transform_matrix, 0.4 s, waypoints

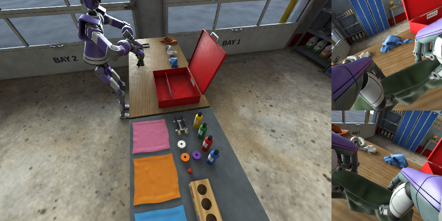R 381 -125 968, 0 22 -98, 100 -1 0, 11, tips 17 29 122, 17 65 124, 6 45 62, -10 43 55. L 380 -17 967, 0 -21 -98, -100 0 0, 13, tips 16 -27 123, 16 -65 124, 6 -45 62, -10 -43 55. Base. Camera 408 -1524 1734, 10 64 -76, 98 -18 -2
right matrix: 0.007 1.000 -0.001 0.381 0.976 -0.006 0.217 -0.125 0.217 -0.002 -0.976 0.968; gripper: 0.011; thumb: 0.017 0.029 0.122; index: 0.017 0.065 0.124; middle: 0.006 0.045 0.062; ring: -0.010 0.043 0.055
left matrix: -0.002 -1.000 -0.002 0.380 -0.977 0.002 -0.215 -0.017 0.215 0.002 -0.977 0.967; gripper: 0.013; thumb: 0.016 -0.027 0.123; index: 0.016 -0.065 0.124; middle: 0.006 -0.045 0.062; ring: -0.010 -0.043 0.055
base: 0.000 0.000 0.000

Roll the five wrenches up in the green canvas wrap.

right matrix: 0.006 1.000 -0.001 0.384 0.976 -0.006 0.218 -0.181 0.218 -0.002 -0.976 0.970; gripper: 0.000; thumb: 0.018 0.039 0.119; index: 0.018 0.055 0.121; middle: 0.006 0.045 0.063
left matrix: -0.002 -1.000 -0.002 0.384 -0.977 0.002 -0.215 -0.071 0.215 0.001 -0.977 0.969; gripper: 0.000; thumb: 0.017 -0.040 0.119; index: 0.018 -0.054 0.121; ring: -0.010 -0.042 0.056
